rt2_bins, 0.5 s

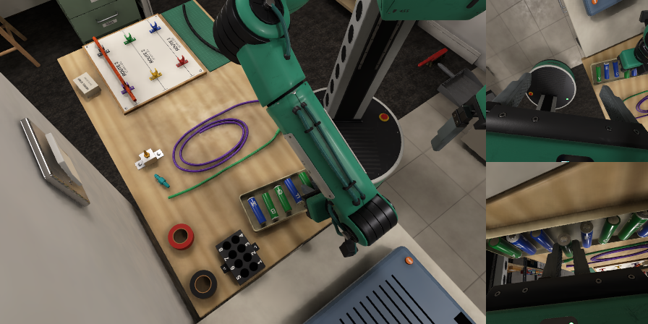R 553 -317 37, -58 -27 -76, 41 -91 1, 17. L 565 -89 264, 0 0 -100, 0 -100 0, 110. Camera 834 -462 710, -46 -2 -89, -2 100 -1

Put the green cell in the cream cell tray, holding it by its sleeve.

0 128 128 117 128 128 128 254 128 128 128 128 128 128 0
